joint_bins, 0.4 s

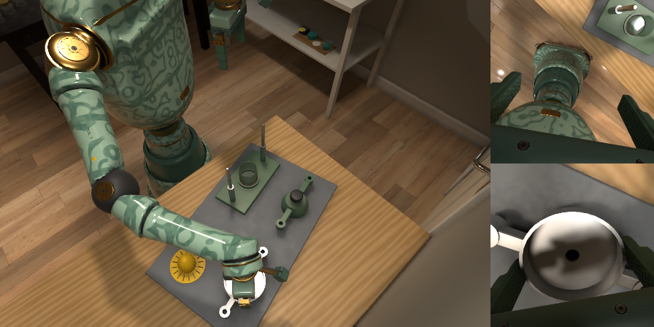R joints 59 46 -50 53 95 -102 10, 537 -479 38, -1 0 -100, 37 -93 0, 104. L joints 125 10 -93 103 152 -104 124, 349 -20 349, 0 0 -100, 0 -100 0, 110. Torso joints 371. Base. Camera 633 -632 826, -23 51 -83, 94 34 -5

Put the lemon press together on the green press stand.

146 146 128 171 164 78 177 216 128 128 128 128 128 128 128 255 128 128 128 128
